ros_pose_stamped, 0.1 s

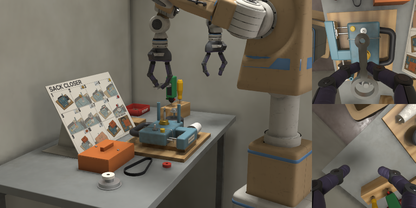R 430 -217 247, 0 0 -100, 48 88 0, 47, tips 0 -32 146, 0 32 147. L 446 151 240, 0 0 -100, 96 27 0, 6, tips 0 11 145, 0 -12 146. Base. Camera -506 1295 512, 63 -74 -23, -76 -65 0
right_pose: {position: {x: 0.4304, y: -0.2168, z: 0.2473}, orientation: {x: -0.249, y: -0.968, z: -0.001, w: 0.000}}
right_gripper: {position: 0.0471}
right_thumb: {thumb_x: 0.0000, thumb_y: -0.0320, thumb_z: 0.1461}
right_index: {index_x: 0.0000, index_y: 0.0316, index_z: 0.1467}
left_pose: {position: {x: 0.4464, y: 0.1507, z: 0.2395}, orientation: {x: 0.604, y: 0.797, z: -0.001, w: 0.000}}
left_gripper: {position: 0.0058}
left_thumb: {thumb_x: 0.0000, thumb_y: 0.0108, thumb_z: 0.1449}
left_index: {index_x: 0.0000, index_y: -0.0115, index_z: 0.1459}
base: {forward: 0.0000, left: 0.0000, turn_left: 0.000}

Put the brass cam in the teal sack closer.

right_pose: {position: {x: 0.4309, y: -0.2172, z: 0.2470}, orientation: {x: -0.249, y: -0.968, z: -0.001, w: 0.001}}
right_gripper: {position: 0.0473}
right_thumb: {thumb_x: 0.0000, thumb_y: -0.0324, thumb_z: 0.1461}
right_index: {index_x: 0.0000, index_y: 0.0320, index_z: 0.1468}
left_pose: {position: {x: 0.4469, y: 0.1503, z: 0.2396}, orientation: {x: 0.604, y: 0.797, z: -0.001, w: 0.001}}
left_gripper: {position: 0.0000}
left_thumb: {thumb_x: 0.0000, thumb_y: -0.0191, thumb_z: 0.1262}
left_index: {index_x: 0.0000, index_y: 0.0324, index_z: 0.1129}
